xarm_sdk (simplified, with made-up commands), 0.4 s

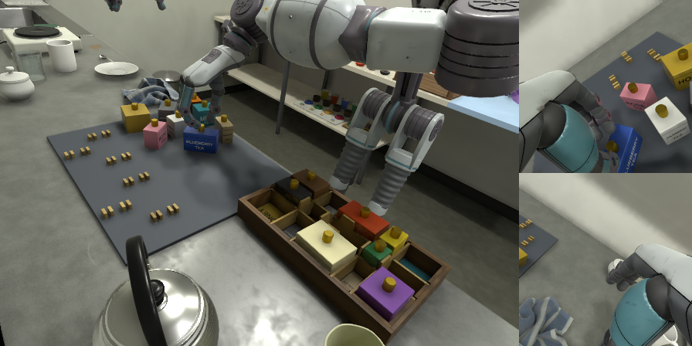R 591 -572 1163, 0 0 -100, 100 0 0, 119, tips 21 -14 152, 30 130 154, 6 130 155. L 644 -136 993, 1 0 -100, -100 0 -1, 25, tips 22 -35 153, 34 -81 155, 9 -81 154. Base. Camera 1029 478 1339, -57 -59 -56, -76 64 10
right.set_servo_cartesian([590.7, -571.8, 1163.0, 180.0, 0.0, 90.0])
right.set_gripper_position(850)
right.move_thumb(21.3, -13.6, 151.9)
right.move_index(29.9, 129.6, 153.6)
right.move_middle(5.8, 130.3, 154.5)
left.set_servo_cartesian([644.1, -135.9, 993.5, -179.2, 0.2, -90.2])
left.set_gripper_position(181)
left.move_thumb(21.5, -35.1, 153.3)
left.move_index(33.6, -80.7, 154.6)
left.move_middle(9.3, -80.8, 154.4)
base.move(0.0, 0.0, 0.0)

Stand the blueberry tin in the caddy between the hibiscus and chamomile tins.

right.set_servo_cartesian([590.9, -571.9, 1162.7, 180.0, 0.0, 90.0])
right.move_thumb(21.2, -13.5, 151.9)
left.set_servo_cartesian([644.9, -135.9, 979.3, -179.2, 0.2, -90.2])
left.set_gripper_position(78)
left.move_thumb(21.6, -42.2, 153.3)
left.move_index(33.6, -72.3, 154.7)
left.move_middle(9.3, -72.5, 154.4)
base.move(0.0, -0.1, 0.0)
